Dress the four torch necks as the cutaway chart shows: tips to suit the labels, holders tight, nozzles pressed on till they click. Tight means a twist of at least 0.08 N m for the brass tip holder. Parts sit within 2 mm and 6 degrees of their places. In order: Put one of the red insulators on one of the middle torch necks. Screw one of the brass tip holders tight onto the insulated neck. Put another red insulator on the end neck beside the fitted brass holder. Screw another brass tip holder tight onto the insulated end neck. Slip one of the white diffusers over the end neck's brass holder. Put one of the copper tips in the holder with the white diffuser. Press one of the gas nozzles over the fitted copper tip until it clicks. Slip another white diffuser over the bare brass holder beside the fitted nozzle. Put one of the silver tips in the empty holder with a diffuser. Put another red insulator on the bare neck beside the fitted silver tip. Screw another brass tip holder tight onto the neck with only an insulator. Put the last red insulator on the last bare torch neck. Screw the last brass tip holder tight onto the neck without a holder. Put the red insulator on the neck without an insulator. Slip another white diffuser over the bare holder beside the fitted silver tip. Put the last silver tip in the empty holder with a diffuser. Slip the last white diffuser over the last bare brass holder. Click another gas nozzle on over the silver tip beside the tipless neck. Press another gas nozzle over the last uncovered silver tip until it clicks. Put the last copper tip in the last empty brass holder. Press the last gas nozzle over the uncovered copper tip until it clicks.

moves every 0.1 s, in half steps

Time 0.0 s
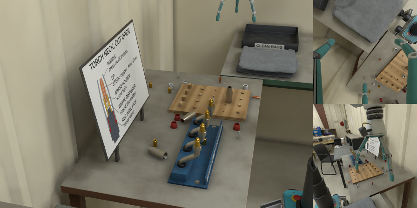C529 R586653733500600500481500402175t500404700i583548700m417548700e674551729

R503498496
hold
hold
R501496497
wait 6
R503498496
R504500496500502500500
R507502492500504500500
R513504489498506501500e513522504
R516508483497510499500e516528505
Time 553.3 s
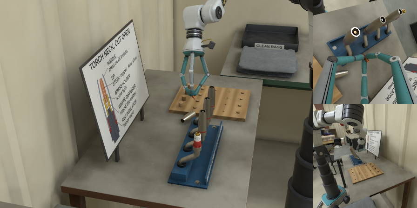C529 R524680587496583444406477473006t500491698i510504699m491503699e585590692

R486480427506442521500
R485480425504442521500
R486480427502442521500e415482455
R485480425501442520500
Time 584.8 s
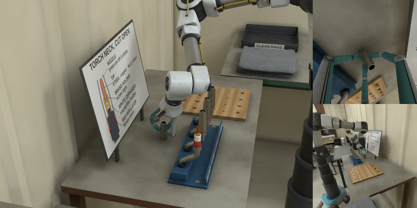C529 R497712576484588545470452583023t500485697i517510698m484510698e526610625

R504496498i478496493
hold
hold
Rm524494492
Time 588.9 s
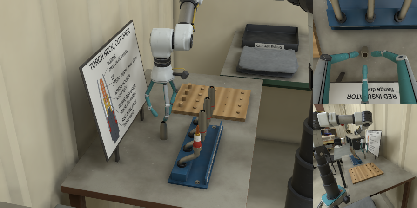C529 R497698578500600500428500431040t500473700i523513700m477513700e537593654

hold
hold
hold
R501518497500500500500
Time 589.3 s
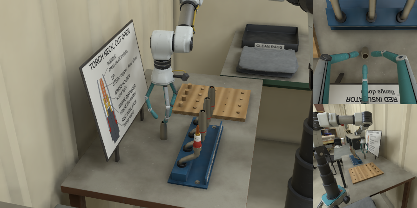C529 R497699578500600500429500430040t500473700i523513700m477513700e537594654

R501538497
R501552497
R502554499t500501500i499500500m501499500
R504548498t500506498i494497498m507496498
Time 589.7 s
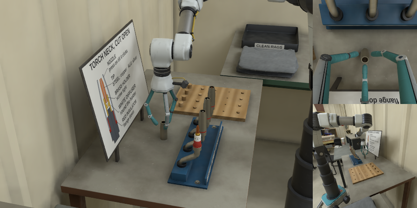C529 R497707578500600500429500430038t500474700i522513699m478513700e536597653

R504540498t500502500i499499500m501499500
R504528498
Ri502501501
hold
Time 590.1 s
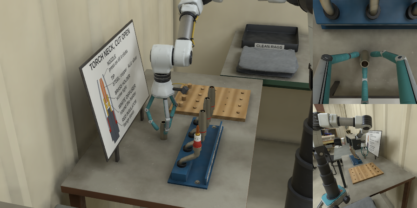C529 R497711578500600500429500430036t500476700i521512699m479512700e536600651

Rt500503500i498499500m503499500
Rt500506500i496498500m505497500
Rt500506500i496498500
Rt500506500i496498500m505497500
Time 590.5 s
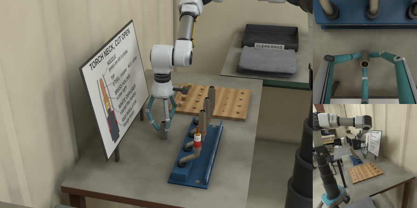C529 R497711578500600500429500430026t500481700i518510699m483510700e536600651

Rt500501500i496498500m505497500
Ri496497500m501500499
Rt500508498i493496498m508495497
Rt500515495i486492494m515491494
R504496498i486492494m516491494
R502486499
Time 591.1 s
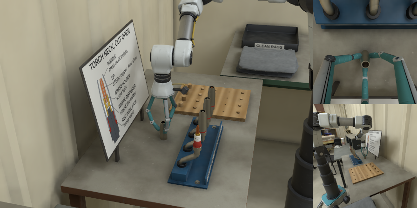C529 R497711578500600500429500430022t500484699i515510699m485509700e536600651

R502472499m516490494
R502458499t500511496i486491494e503476510
R504448498
R504440498t500512496i485490494m516489493
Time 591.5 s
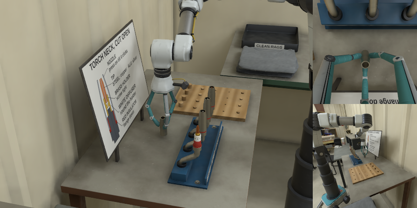C529 R497707578500600500429500430022t500484699i515510699m485509700e536598653

R504438498t500514495i483489493m518488492
R502452499t500516495i481488492m520487491
Ri480488492m521487492
hold
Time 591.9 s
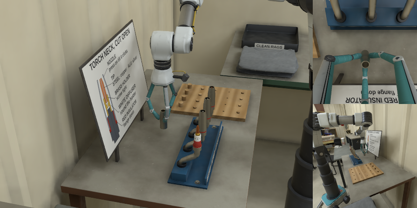C529 R497699578500600500429500430021t500484699i515509699m485509699e537594654

hold
hold
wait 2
R509478482
R517460467
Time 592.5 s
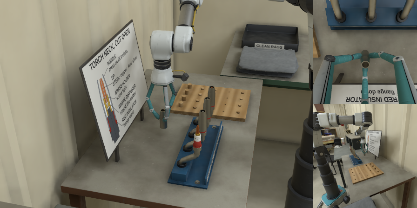C529 R497698578500600500429500430021t500484699i515509699m485509699e537594654

R528440439
R540430419e478474464
R547426402e471468452
R550422394499500503500m521486491e469466442
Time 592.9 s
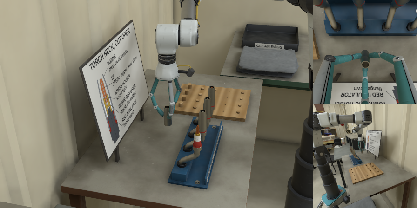C529 R501689567500600500429500430021t500484699i515509699m485509699e533590649

R553424391e469468437
R553424391e468468431
R554424388e470468426
R554424388e471464420
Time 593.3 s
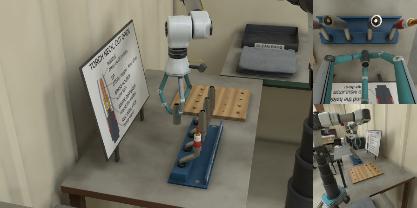C529 R509677550498600500428499430021t500484699i515509699m485509699e528585638

R554424388e474464417
R553424391499500503500e478464411
R552428394e482462415
R550432399
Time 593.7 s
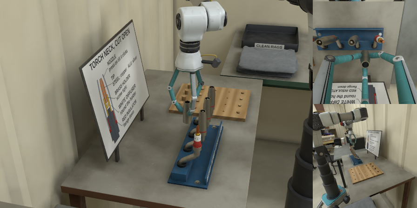C529 R517666533497600499429498430021t500484699i515509699m485509699e524579623

R544446413
R536460428
R525490452
R513518473i480487491
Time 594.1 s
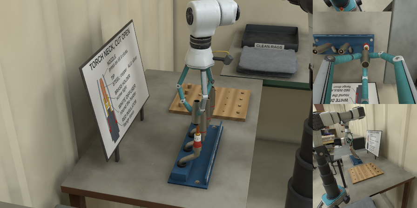C529 R522659520497600499428498430021t500484699i515509699m485509699e522575612

R507538487
R504544496
R504532498
hold
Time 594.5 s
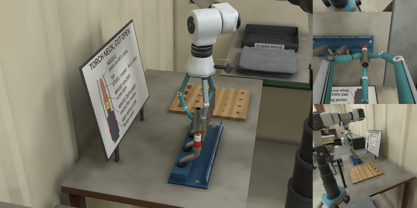C529 R523666519498600499428498430021t500484699i515509699m485509699e522579610

hold
hold
hold
Rt500520494i475485489m527484488
R504500498501500502500t500532487i461477479m541476477
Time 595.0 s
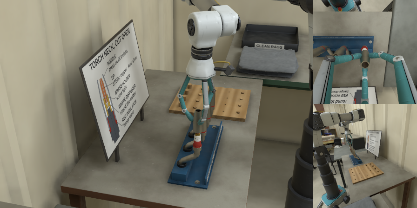C529 R523667519497600499429498430021t500484699i515509699m485509699e522580610

R504504498503500501500t500537483i455473473m547472471
R504506498t500537483i454472472
R502510499
R502510499m547471471
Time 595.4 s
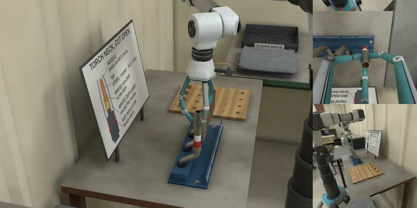C529 R523668519497600500429498430020t500485698i515509699m486509699e522580609

R502512499
R504512498
R504512498
R504512498
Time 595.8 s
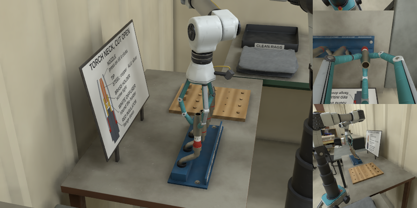C529 R523670519497600500429498430020t500485698i515509699m486509699e522582609

R502512499
R502512499
R502512499
R504512498e500502500
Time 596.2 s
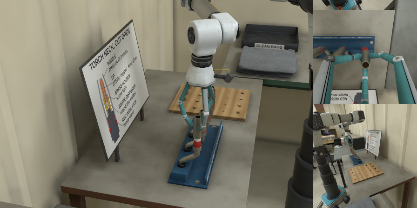C529 R523672519497600500429498430020t500485698i515509699m486509699e521583609

R504512498
R503512496
R502512499
R502512499
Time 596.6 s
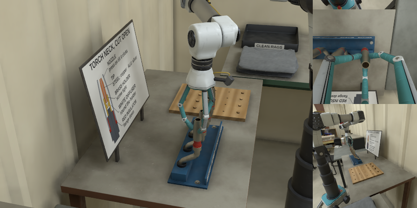C529 R523675519497600500429498430020t500485698i515509699m486509699e521583609

R502512499
R502512499
R504514498
R502516499t500535485
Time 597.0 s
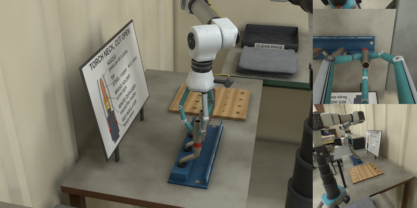C529 R523676519497600500429498430020t500485698i515509699m486509699e521585608

R502518499
R502516499
R504518500
R503520501
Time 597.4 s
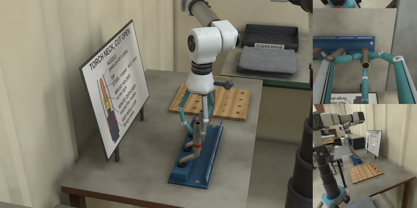C529 R523678519497600500429498430020t500485698i515509698m486509699e521586608

R503524501
R503526501
R502524499
hold
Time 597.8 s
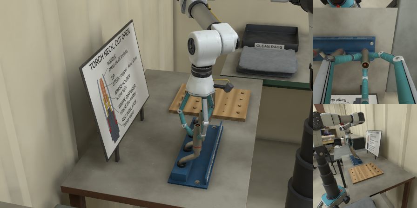C529 R523680519497600500429498430020t500485698i515509698m486509699e521587608

R503516501
hold
hold
R503508501t500518493i475485489m526485488
R503500501t500500501i500500501m500500501
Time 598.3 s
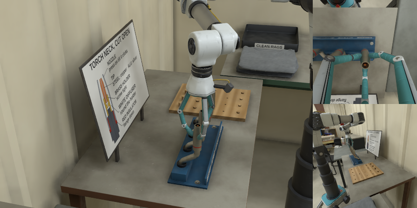C529 R523680519497600500429498430021t500484698i515509698m485509699e521587608

R503496501t500499500i501500500m499500500
R503490501t500499500i501501500m499501500
R504472500t500499499i501500499m499500499
R504450498t500501500i499499500m501499500
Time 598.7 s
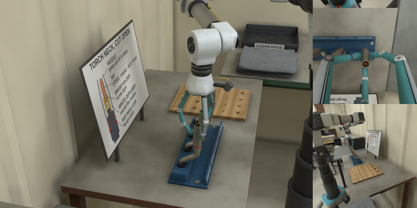C529 R523678519497600500429498430026t500482698i518511699m483510699e521586608

R505426497t500495500i504502500m495503500e503456505
R510414497t500488500i510506500m490506500e504450503
R525412492t500483500i514508500m486508500e504448500
R543416487t500488501i509505501e505448493
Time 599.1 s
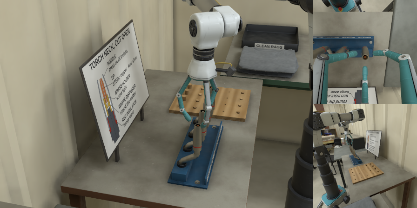C529 R525665519497600500428498430054t500467699i529517699m472517699e522579609

R555426484e504458487
R558438482e504462482
R551458486e503478483
R541478488
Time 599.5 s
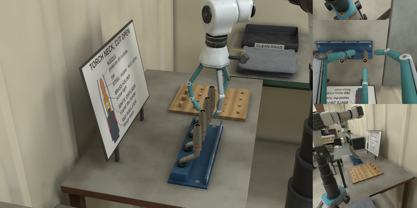C529 R533656516497600500429498430059t500464699i531518700m469518699e522573607

R528492493
hold
hold
hold
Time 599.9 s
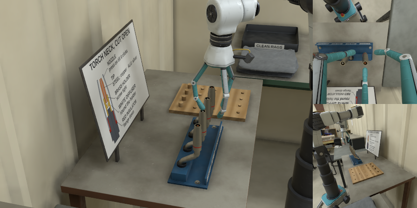C529 R535656516497600500429498430059t500464699i531518700m469518699e522572605

hold
hold
hold
hold
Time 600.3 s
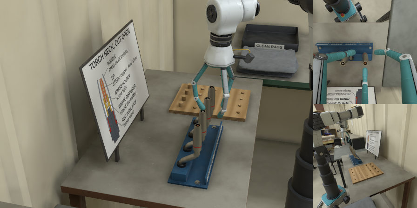C529 R535656516497600500429498430059t500464699i531518700m469518699e522572605

hold
hold
hold
hold
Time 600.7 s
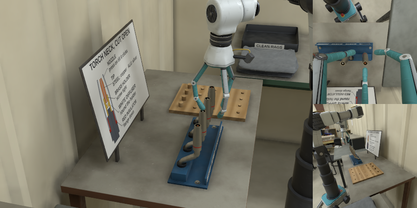C529 R535656516497600500429498430059t500464699i531518700m469518699e522572605

done
